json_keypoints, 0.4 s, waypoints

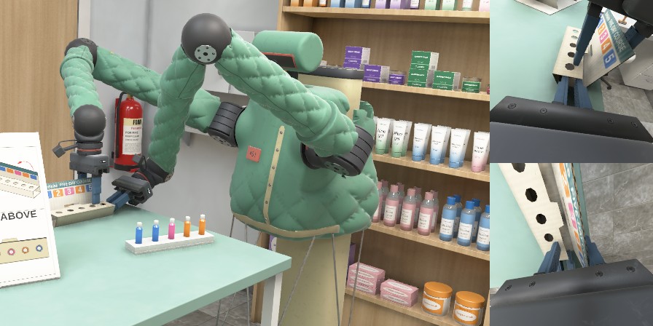R 649 -167 42, -1 5 -100, 13 -99 -5, 44. L 608 -143 15, 90 13 -42, 14 -99 0, 13. Camera 1449 1197 467, -70 -69 -19, -71 70 8
{"right": {"points": [650.3, -173.3, 161.3, 645.1, -135.2, 43.2, 653.7, -198.7, 39.8]}, "left": {"points": [499.9, -158.1, 65.3, 610.0, -159.1, 14.7, 605.3, -126.4, 14.7]}}

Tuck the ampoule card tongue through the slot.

{"right": {"points": [650.2, -168.4, 160.0, 644.9, -130.2, 41.9, 653.5, -193.7, 38.4]}, "left": {"points": [502.5, -156.7, 57.3, 610.6, -157.8, 2.6, 606.0, -125.1, 2.7]}}
